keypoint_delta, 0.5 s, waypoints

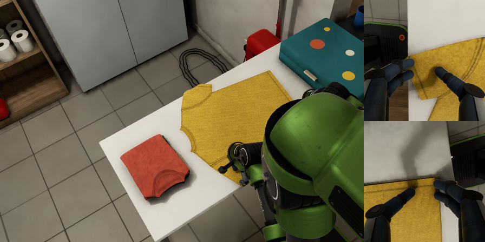R 331 1114 754, 0 100 0, 34 0 -94, 31, tips 0 -25 145, 12 24 146, -12 24 146. L 68 1113 562, 0 100 -1, -51 1 86, 35, tips 0 27 146, 12 -25 146, -12 -25 146. Base. Camera 1136, -9 81 58, 99 12 0

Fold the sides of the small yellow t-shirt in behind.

R500507500499500505502500496t500500500i500500500m500500500 L500507500497500505502500497t500500500i500500500m500499501 B500500500
